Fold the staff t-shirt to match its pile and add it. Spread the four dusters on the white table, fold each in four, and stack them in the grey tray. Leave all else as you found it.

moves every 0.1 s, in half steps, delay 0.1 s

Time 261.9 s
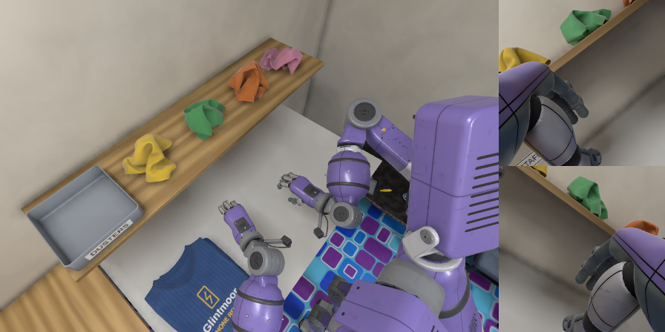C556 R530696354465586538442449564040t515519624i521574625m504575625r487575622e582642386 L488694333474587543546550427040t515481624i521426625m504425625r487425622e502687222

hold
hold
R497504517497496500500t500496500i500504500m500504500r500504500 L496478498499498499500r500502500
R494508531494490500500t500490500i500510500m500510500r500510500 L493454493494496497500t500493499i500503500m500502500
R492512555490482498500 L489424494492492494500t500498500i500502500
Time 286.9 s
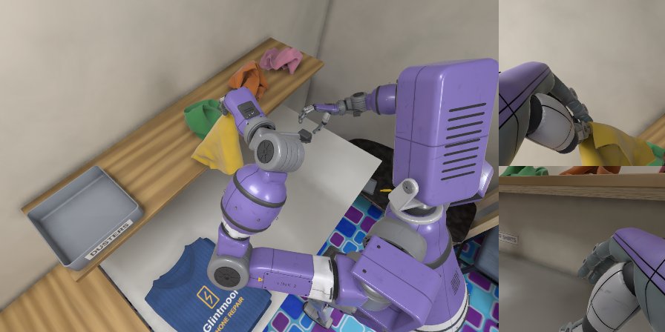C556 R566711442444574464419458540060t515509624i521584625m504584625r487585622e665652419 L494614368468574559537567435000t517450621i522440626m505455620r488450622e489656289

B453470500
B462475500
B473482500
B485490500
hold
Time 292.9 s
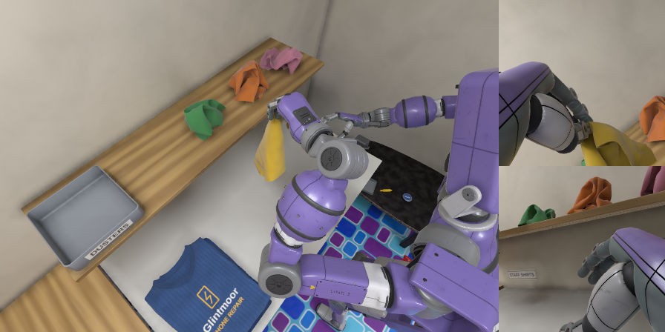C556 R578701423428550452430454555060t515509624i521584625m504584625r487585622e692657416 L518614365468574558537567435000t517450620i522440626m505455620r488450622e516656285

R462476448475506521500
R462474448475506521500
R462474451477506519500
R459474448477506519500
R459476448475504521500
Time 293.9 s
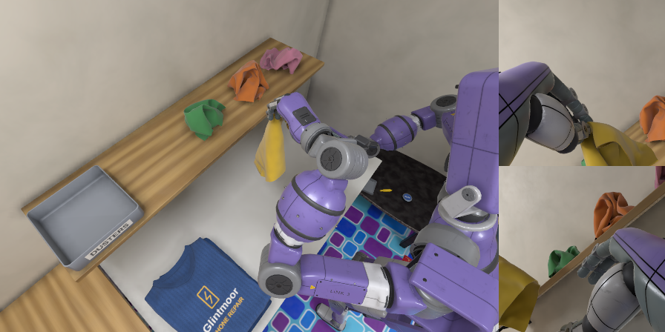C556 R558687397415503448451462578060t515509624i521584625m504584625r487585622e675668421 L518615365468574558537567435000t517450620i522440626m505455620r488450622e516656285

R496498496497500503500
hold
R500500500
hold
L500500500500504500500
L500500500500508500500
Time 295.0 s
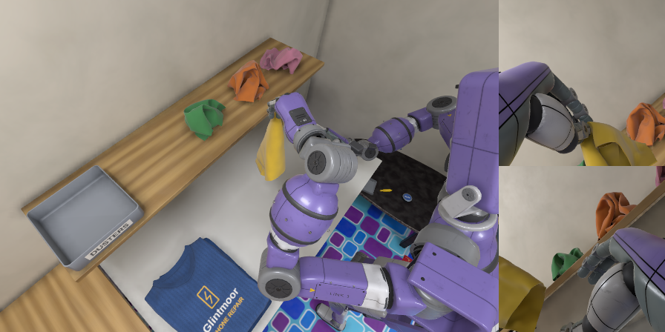C556 R556686396415500448452463579060t515509624i521584625m504584625r487585622e673669421 L519615365476575562527567430000t517450620i522440626m505455620r488450622e516658283

L500500503500520500500
L500500503500520500500
L501500501500520500500
L501500501503520500500
L501502501501518499500
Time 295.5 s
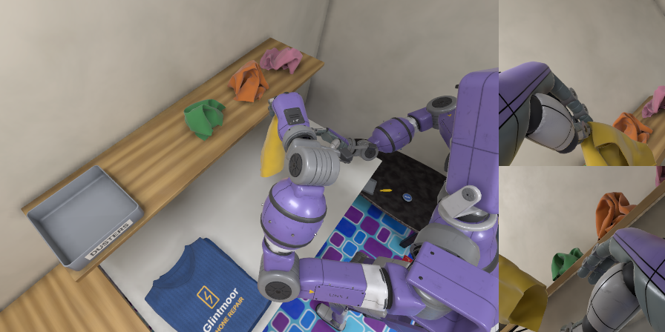C556 R556686396414500448452463579060t515509624i521584625m504584625r487585622e673669421 L520615366487575565514567427000t516450620i522440626m505455620r488450622e516660283

L501502501500518500500
L501500501500520500500
L500500503500520500500
L500500503500520500500
L501500501500520500500
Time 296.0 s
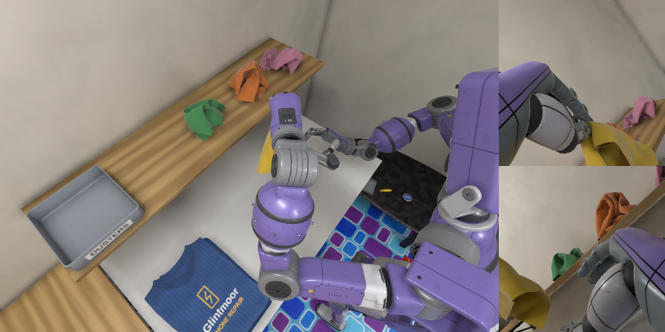C556 R556686396414500448452463579060t515509624i521584625m504584625r487585622e673669421 L520615366499574567502567426000t516450620i522440626m505455620r488450622e517662284

L501500501500518500500
L501500501500518500500
L501500504500520500500
L501502504500520500500
L500502503500520500500
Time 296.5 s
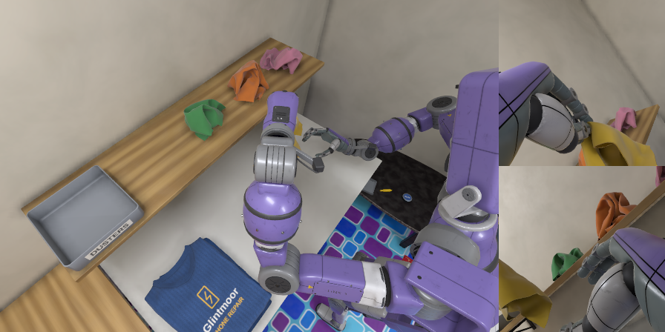C556 R556686396414500448452463579060t515509624i521584625m504584625r487585622e673669421 L521615367510574566489567426000t516450620i522440626m505455620r488450622e517662287

L501500501500518500500
L503500503500520500500
L501500504500520500500
L500500503500518500500
L501500501500514500500
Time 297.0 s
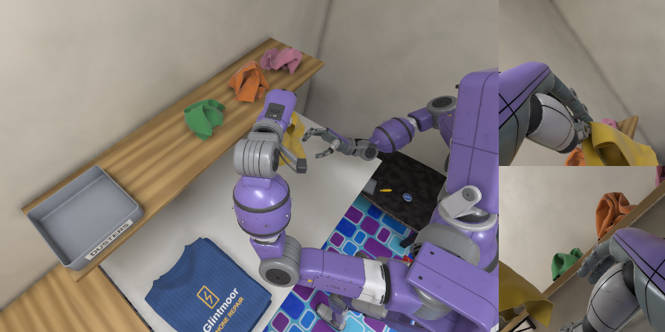C556 R556686396414500448452463579060t515509624i521584625m504584625r487585622e673669421 L522615368522574563476567429000t516450620i522440626m505455620r488450622e518661291

L501500501501510501500
L500500500501506501500
L500500500
hold
hold
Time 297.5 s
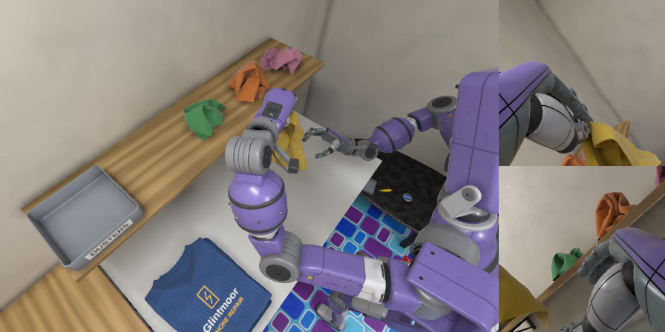C556 R556686396415500448452463579060t515509624i521584625m504584625r487585622e673669421 L522615368525574562471567432000t516450620i522440626m505455620r488450622e518661293

hold
hold
hold
hold
hold
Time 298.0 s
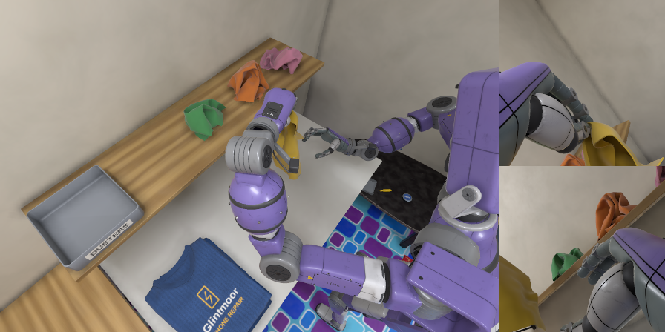C556 R556686396415500448452463579060t515509624i521584625m504584625r487585622e673669421 L522615368525574562471567432000t516450620i522440626m505455620r488450622e518661293

hold
hold
hold
hold
hold
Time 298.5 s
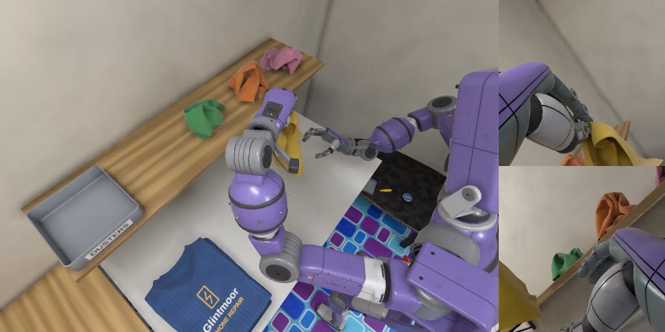C556 R556686396415500448452463579060t515509624i521584625m504584625r487585622e673669421 L522615368525574562471567431000t516450620i522440626m505455620r488450622e518661293

hold
hold
hold
hold
hold
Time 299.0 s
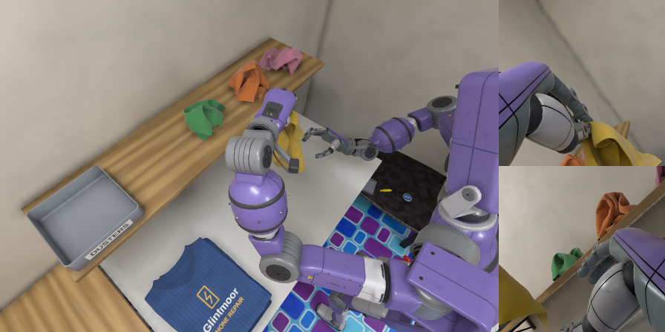C556 R556686396415500448452463579060t515509624i521584625m504584625r487585622e673669421 L522615368525574562471567431000t516450620i522440626m505455620r488450622e518661293

hold
hold
hold
hold
hold
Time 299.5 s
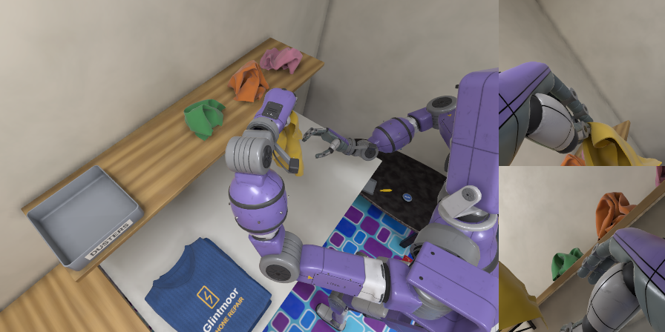C556 R556686396415500448452463579060t515509624i521584625m504584625r487585622e673669421 L522615368525574562471567431000t516450620i522440626m505455620r488450622e518661293

hold
hold
hold
hold
hold
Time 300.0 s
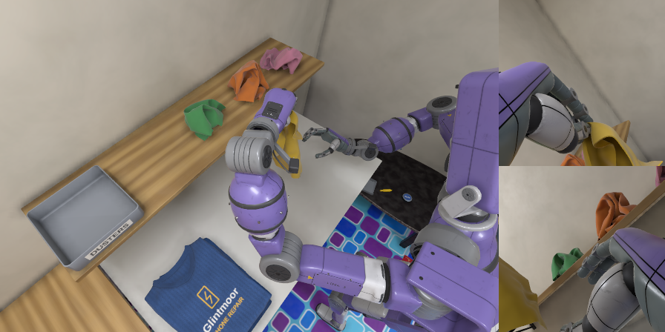C556 R556686396415500448452463579060t515509624i521584625m504584625r487585622e673669421 L522615368525574562471567431000t516450620i522440626m505455620r488450622e518661293

hold
hold
hold
hold
hold
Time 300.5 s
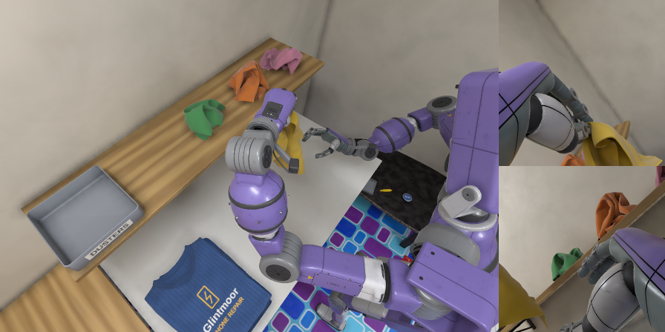C556 R556686396415500448452463579060t515509624i521584625m504584625r487585622e673669421 L522615368525574562471567431000t516450620i522440626m505455620r488450622e518661293

hold
hold
hold
hold
hold
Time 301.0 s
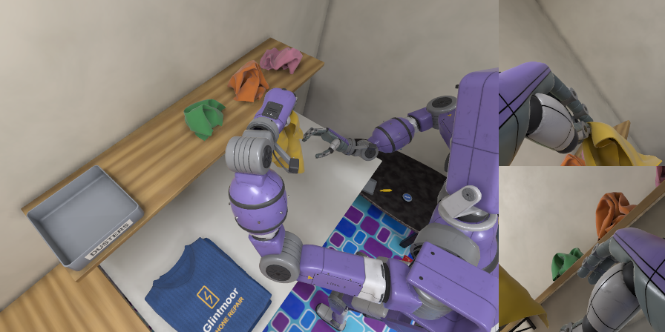C556 R556686396415500448452463579060t515509624i521584625m504584625r487585622e673669421 L522615368525574562471567431000t516450620i522440626m505455620r488450622e518661293

hold
hold
hold
hold
hold
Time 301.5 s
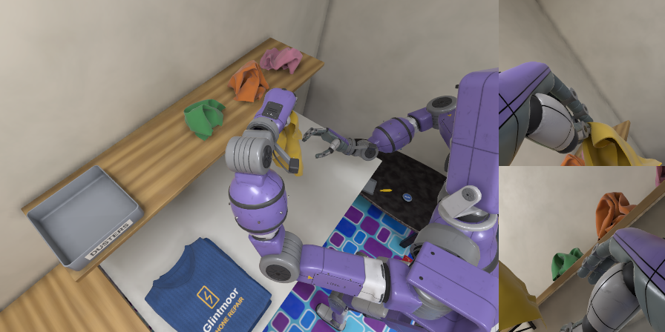C556 R556686396415500448452463579060t515509624i521584625m504584625r487585622e673669421 L522615368525574562471567431000t516450620i522440626m505455620r488450622e518661293

hold
hold
hold
hold
hold
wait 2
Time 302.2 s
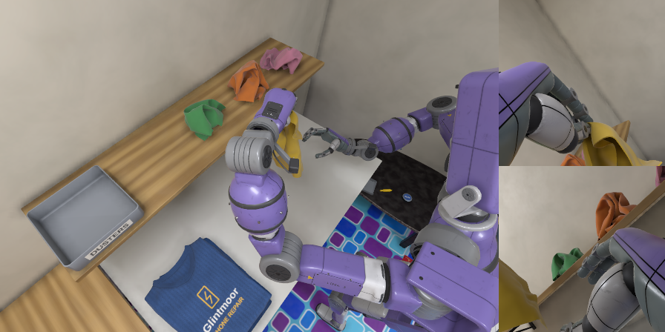C556 R556686396415500448452463579060t515509624i521584625m504584625r487585622e673669421 L522615368525574562471567431000t516450620i522440626m505455620r488450622e518661293

hold
hold
hold
hold
hold
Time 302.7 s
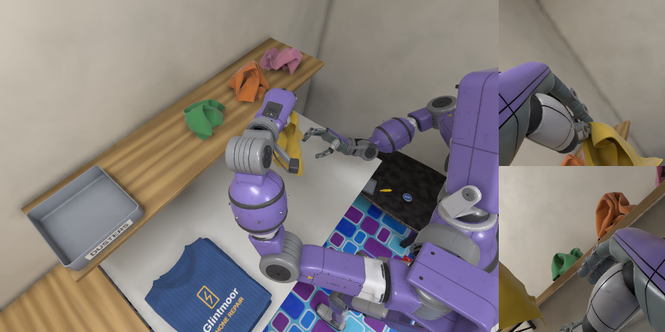C556 R556686396415500448452463579060t515509624i521584625m504584625r487585622e673669421 L522615368525574562471567431000t516450620i522440626m505455620r488450622e518661293

hold
hold
hold
hold
hold
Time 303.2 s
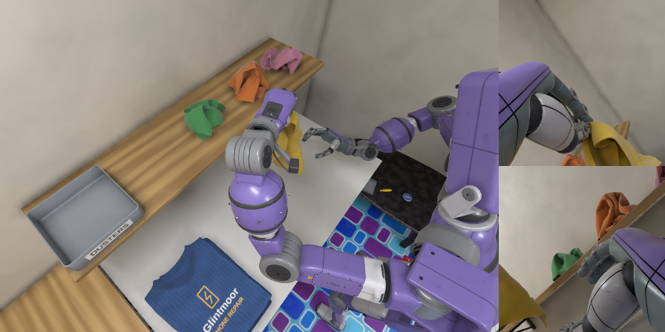C556 R556686396415500448452463579060t515509624i521584625m504584625r487585622e673669421 L522615368525574562471567431000t516450620i522440626m505455620r488450622e518661293

hold
hold
hold
hold
hold
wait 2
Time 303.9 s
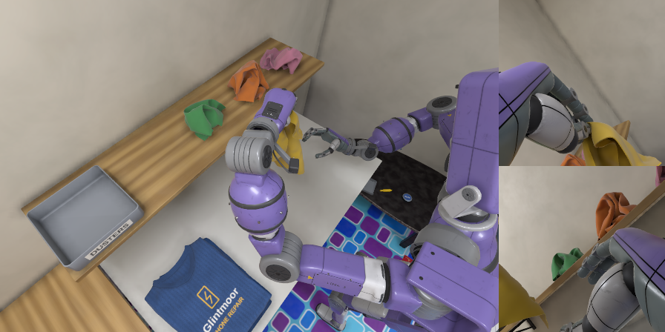C556 R556686396415500448452463579060t515509624i521584625m504584625r487585622e673669421 L522615368525574562471567431000t516450620i522440626m505455620r488450622e518661293

hold
hold
hold
hold
hold
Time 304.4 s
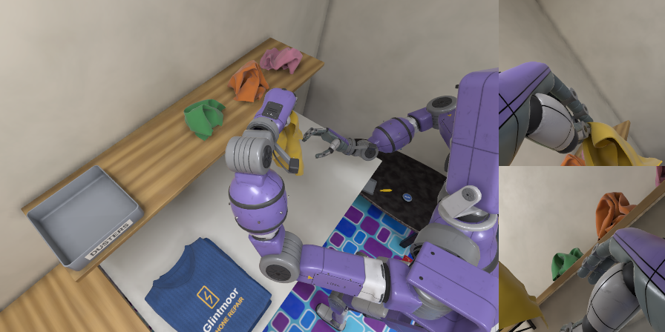C556 R556686396415500448452463579060t515509624i521584625m504584625r487585622e673669421 L522615368525574562471567431000t516450620i522440626m505455620r488450622e518661293

hold
hold
hold
hold
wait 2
R492504494494502503500t500505500i500496500m500497500r500497500
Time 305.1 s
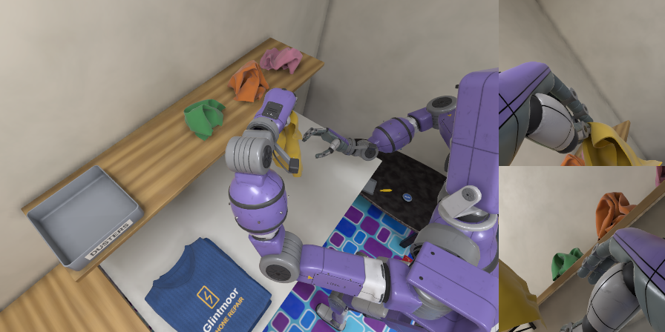C556 R556686396415500448452463579060t515509624i521584625m504584625r487585622e673669421 L522615368525574562471567431000t516450620i522440626m505455620r488450622e518661293

R483508488490504507500t500506500i500497500m500499500r500495500
R474512481481506512500t501520498i500490500m500495500
R467514477476506515500t500502500i500498500
R461518474474508516500t501511498i500492499m500495499
R462516475474510516500t500492501i500502500m500499500e434548486
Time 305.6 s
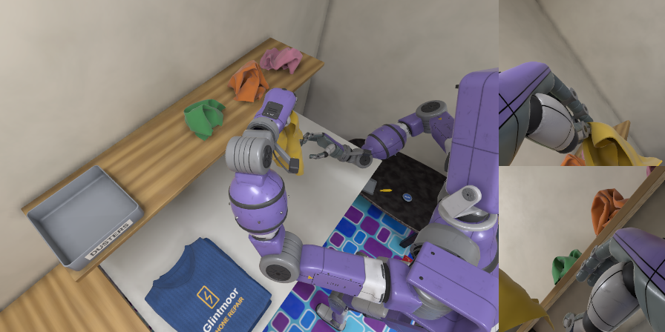C556 R552688393413487452457469585041t515522624i521577625m504580625r487580622e665676420 L522615368525574562471567431000t516450620i522440626m505455620r488450622e518661293

R463518472474510516500e431550480
R461518474474508516500
R461518474474508516500
R461516474474508516500i500501500
R463516472474508516500
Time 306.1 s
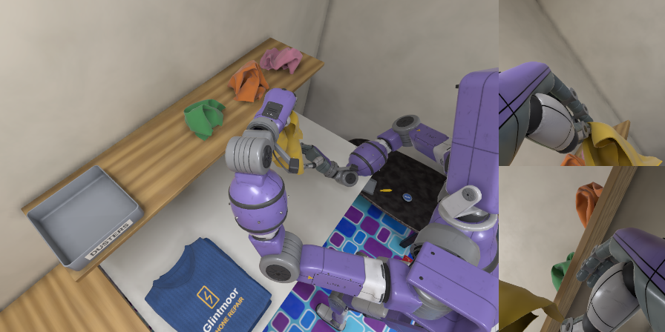C556 R541691386414465464468484593049t515515625i521579625m504579625r487580622e648689415 L522615368525574562471567431000t516450620i522440626m505455620r488450622e518661293

R463516472474508516500
R468512478478508512500e449534461
R478510485484506510500
R489504491
hold
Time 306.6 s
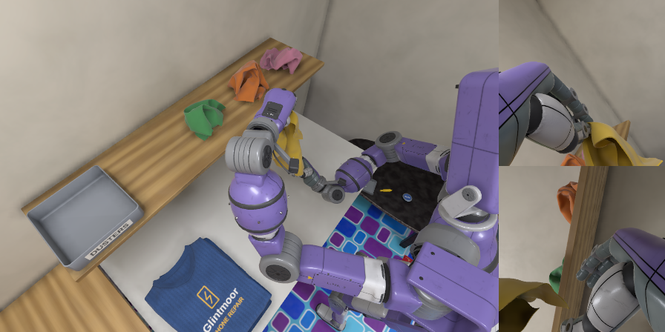C556 R533694381417448478475499597049t515515625i521579625m504579625r487580622e635699405 L522615368525574562471567431000t516450620i522440626m505455620r488450622e518660293

R500500500
hold
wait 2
R499500501
R500500503
R500500503499500501500
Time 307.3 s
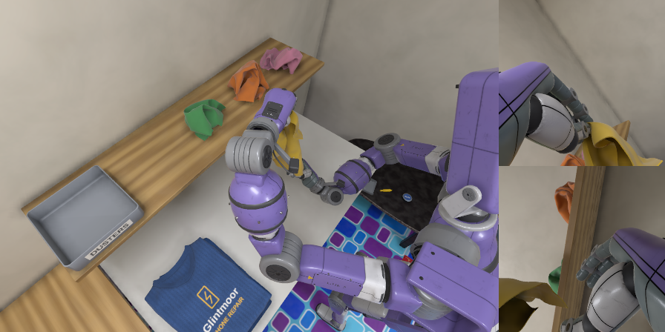C556 R533695381418447479475500597049t515515625i521579625m504579625r487580622e634700404 L522615368525574562471567431000t516450620i522440626m505455620r488450622e518661293

hold
hold
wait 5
R496494498
R492490497
R486484494
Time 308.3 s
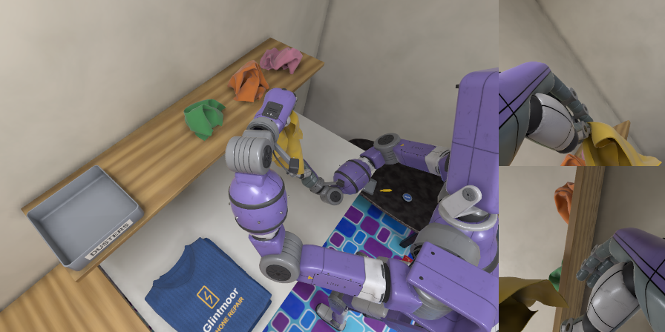C556 R532694381418447479475500597049t515515625i521579625m504579625r487580622e634700404 L522615368525574562471567431000t516450620i522440626m505455620r488450622e518661293

R483482494
R482478492
R483478494
R482478492
R483480494
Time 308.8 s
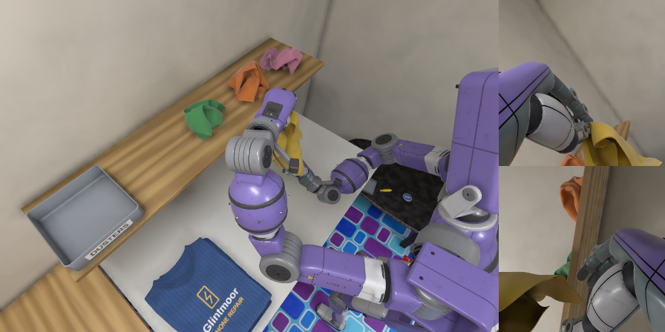C556 R528689379418447479475500597049t515515625i521579625m504579625r487580622e631699403 L522615368525574562471567431000t516450620i522440626m505455620r488450622e518661293

R485484495e484490501
R489488497
hold
R499498499
hold
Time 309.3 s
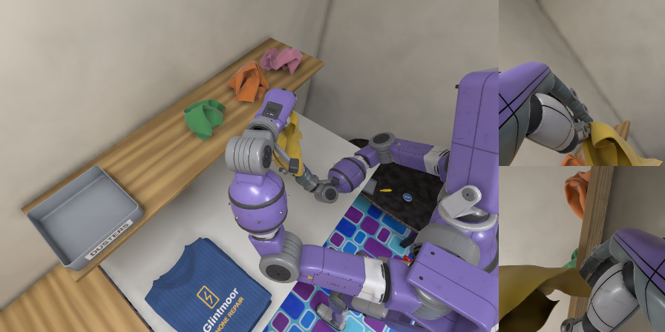C556 R525686378418447479475500597049t515515625i521579625m504579625r487580622e627698403 L522615368525574562471567431000t516450620i522440626m505455620r488450622e518661293

hold
R500500500t500505500i500495500m500495500r500495500
hold
Rt500505500i500495500m500495500r500495500
Rt500505500i500495500m500495500r500495500
Rt500504500i500495500m500495500r500495500
Rt500505500i500496500m500495500r500495500
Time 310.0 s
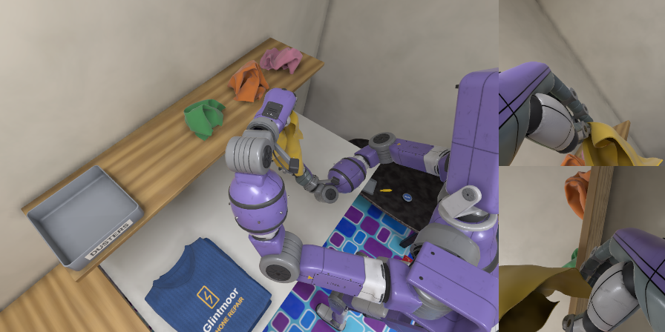C556 R525686378418447479475500597038t515520625i521573625m504573625r487574622e627698403 L522615368525574562471567431000t516450620i522440626m505455620r488450622e518661293

Rt500505500i500496500m500495500r500495500
Rt500505500i500496500m500495500r500495500
Rt499505500i500496500m500495500r500495500
Rt499505500i500496500m500495500r500495500
Rt500505500i500496500m500495500r500495500
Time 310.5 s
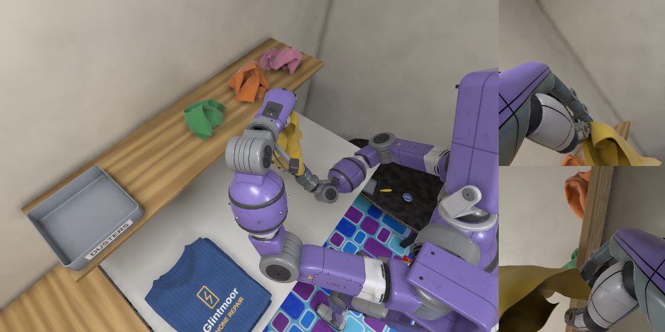C556 R525686378418447479475500597023t515527625i521566625m504565625r487566622e627698403 L522615368525574562471567431000t516450620i522440626m505455620r488450622e518661293

Rt500506500i500495500m500495500r500495500
Rt500506500i500495500m500495500r500495500
Rt500506500i500495500m500495500r500495500
Rt500506500i500495500m500495500r500495500
Rt500506500i500495500m500495500r500495500
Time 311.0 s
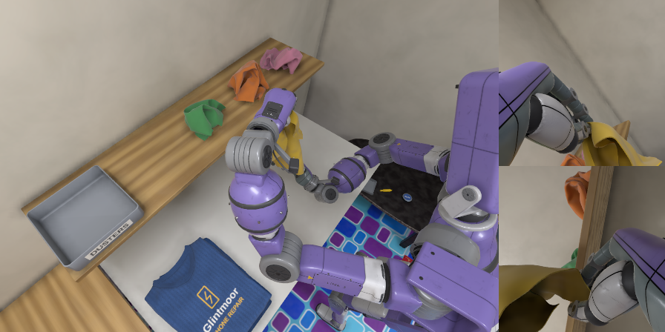C556 R525686378418447479475500597007t515536625i521559625m504557625r487558622e627698403 L522615368525574562471567431000t516450620i522440626m505455620r488450622e518661293

Rt500506500i500495500m500495500r500495500
Rt500507500i500495500m500495500r500494500
Ri500494500m500494500r500494500
Rt500507499i500493499
Ri500492498m500498499
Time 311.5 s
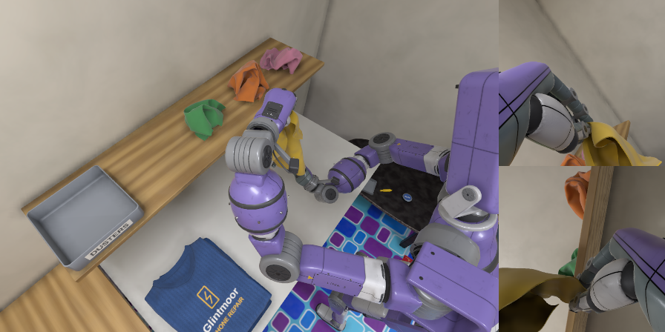C556 R525686378418447479475500597000t515541626i521555627m504551626r487550622e627698403 L522615368525574562471567431000t516450620i522440626m505455620r488450622e518661293

Rt502524492i498487495m501494497
Rt504540481i497478490m502489494
Rt507551470i497471484m502486491
hold
Rt506548471
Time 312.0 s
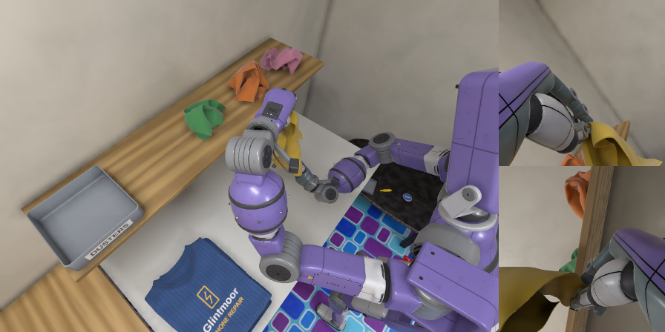C556 R525686378418447479475500597000t516543626i522554627m507549626r487547622e627698403 L522615368525574562471567431000t516450620i522440626m505455620r488450622e518661293

hold
hold
hold
hold
hold
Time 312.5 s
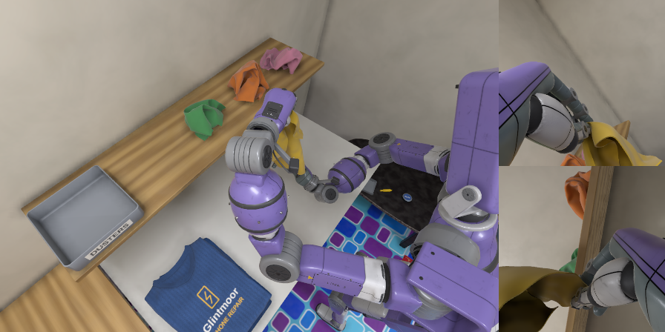C556 R525686378418447479475500597000t515545625i521555627m503548625r487547622e627698403 L522615368525574562471567431000t516450620i522440626m505455620r488450622e518661293

hold
hold
hold
hold
hold
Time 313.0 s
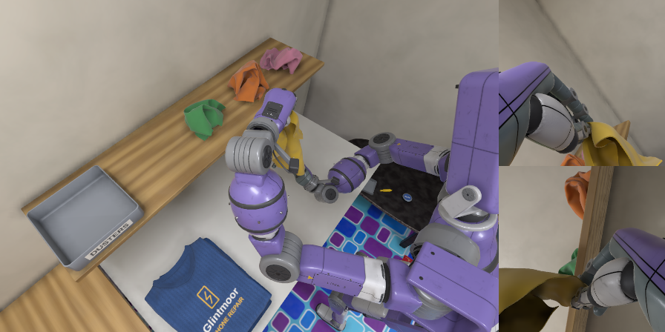C556 R525686378418447479475500597000t515545625i521555627m503548625r487547622e627698403 L522615368525574562471567431000t516450620i522440626m505455620r488450622e518661293

hold
hold
Re506510494
Re522536479
Re535558464
Re537566454
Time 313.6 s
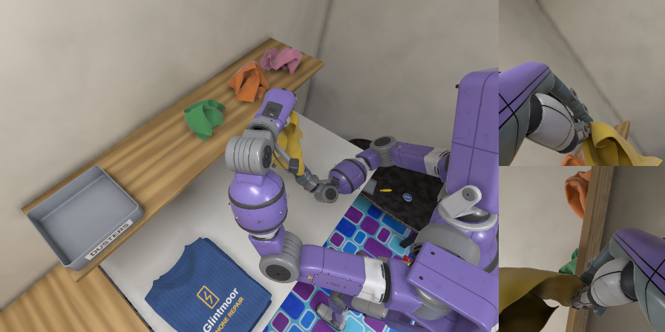C556 R525686378418447479475500597000t515545625i521555627m503548625r487547622e629701401 L522615368525574562471567431000t516450620i522440626m505455620r488450622e518660293

Re535564447
Re533562439
Re527558430
Re525554424
Re519548418
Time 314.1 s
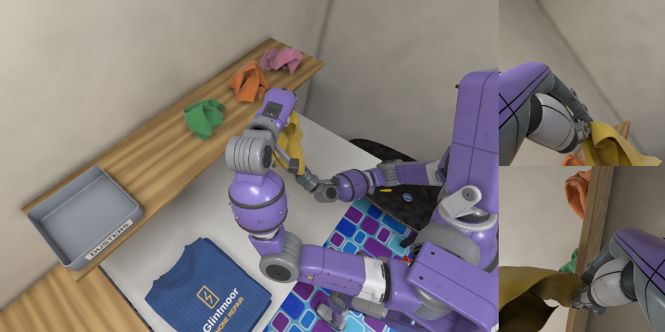C556 R525686378418447479475500597000t515545625i521555627m503548625r487547622e638717387 L522615368525574562471567431000t516450620i522440626m505455620r488450622e518661293

Re514544413
Re509536411
Re504528411
Re498522411
Re494514418
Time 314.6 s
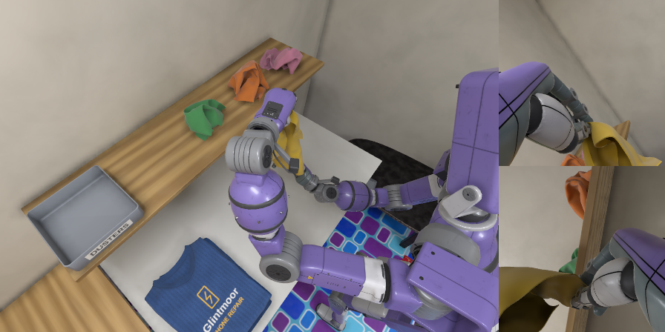C556 R525686378418447479475500597000t515545625i521555627m503548625r487547622e641727365 L522615368525574562471567432000t516450620i522440626m505455620r488450622e518660293

Re492508425
Re490502435
Re490500446
Re490498454
Re491498462
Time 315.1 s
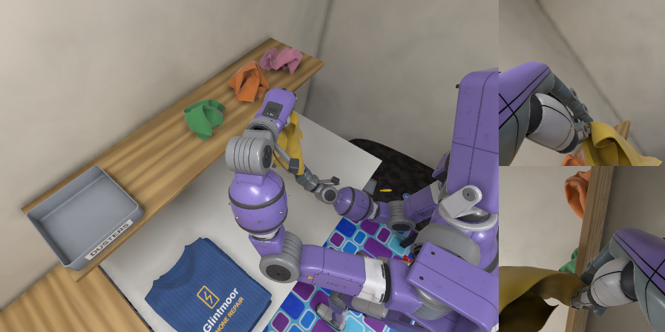C556 R525686378418447479475500597000t515545625i521555627m503548625r487547622e639729347 L522615368525574562471567431000t516450620i522440626m505455620r488450622e518660293

Re491498467
Re492496472
Re492496474
R503496500502500496500 L499502499499500499500
R508490506504498490500 L494504494499500496500
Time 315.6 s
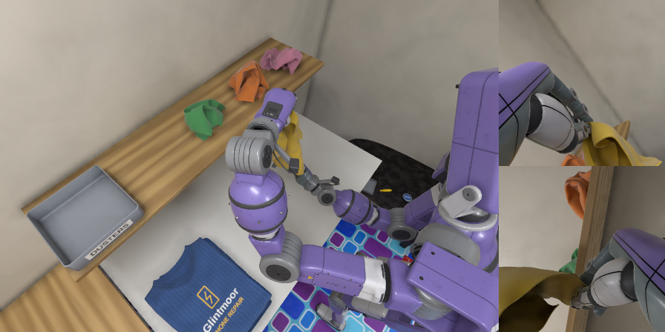C556 R525686378418447479475500597000t515545625i521555627m503548625r487547622e636728339 L522615368525574562471567431000t516450620i522440626m505455620r488450622e518660293

R515478513508498482500 L490506490499498496500
R521472519509496475500e513502502 L486512486497496494500
R524468519509496469500e512504516 L485516481496494493500
R525470520509496469500 L484516480496494493500
R523470522509496469500e509506550 L485516484496496493500
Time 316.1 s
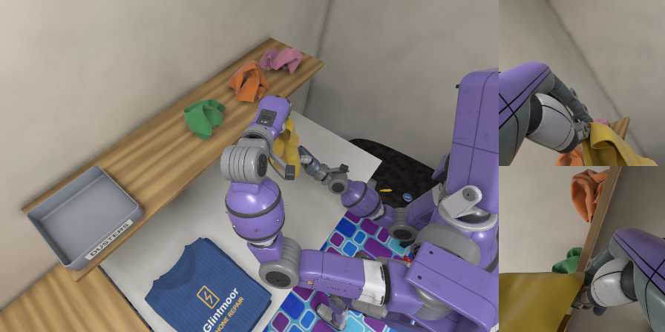C556 R529680382409467474472499596000t515545625i521555627m503548625r487547622e639729339 L519618364527574561477567429000t516450620i522440626m505455620r488450622e518662290

R522466520511496471500e505502569 L485516484496496493500
R521466519512496469500e504498585 L485518484497496491500
R521468516511496468500e502490598 L488518484497496491500
R518470516509494469500e499482606 L488520484496496493500
R518470516509494469500e496470612 L486518486496496493500
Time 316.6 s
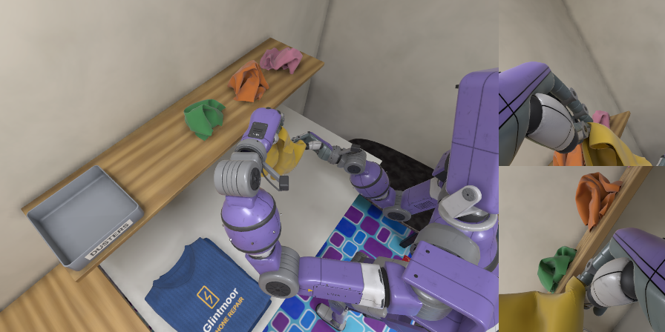C556 R535673387405495469469499595000t515545625i521555627m503549625r487547622e640729357 L516623360530574560484566426000t516450620i522440626m505455620r488450622e518666285

R517470515509496469500e491460613 L488520487496496493500
R515470513511496468500e485452603 L489520488497496494500
R514470512512496469500e475450587 L489522488497494494500
R512470510512494469500 L490522487497494491500
R512472510512494469500 L490524487497492491500
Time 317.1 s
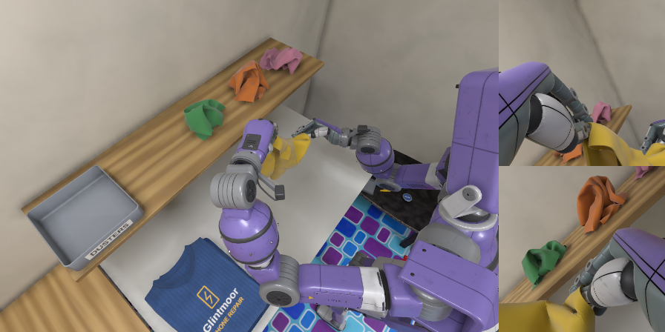C556 R539667390409523466465499594000t515546625i521555627m503549625r487547622e637719384 L513628357532574559492564424000t516450620i522440626m505455620r488450622e518670281

R512470510513494471500 L492522488497492491500
R511470509515494469500e472432563 L493524490496492493500
R510470510515494469500e474426563 L493524490497490491500
R510472510515494469500e473426553 L492526488499490493500
R510472507513494471500m502486492 L492528488499490493500
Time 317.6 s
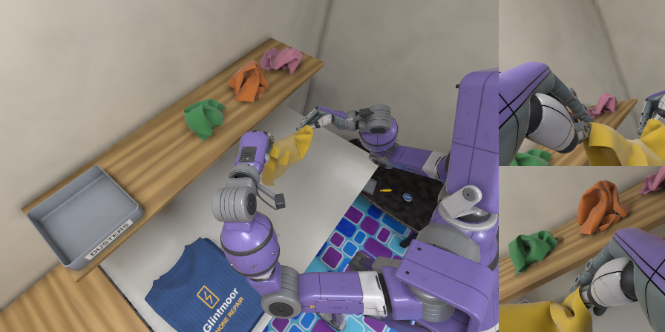C556 R543660393420550466460498592000t515546625i521555627m503549625r487547622e629703400 L511634354532573560503563422000t516450620i522440626m505455620r488450622e519675276

R508470506513494471500 L493528490499490493500
R508472506515494472500e475426535 L493530490497490491500
R508474506516494471500e486418538 L493530490497492491500
R507474504515494469500e491412537 L495530491496492493500
R504472504513494471500e492412530 L496530493497490494500
